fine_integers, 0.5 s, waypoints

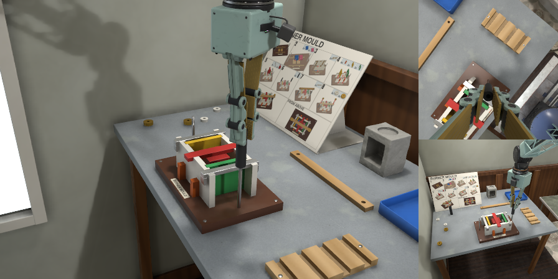R 956 -69 210, 0 0 -100, -86 -51 0, 19. Base. Camera 580 -729 571, 37 81 -45, 91 -41 0
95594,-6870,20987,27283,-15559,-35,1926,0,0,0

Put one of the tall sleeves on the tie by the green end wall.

95594,-6870,14987,27290,-15563,-4,936,-1,-33,-2
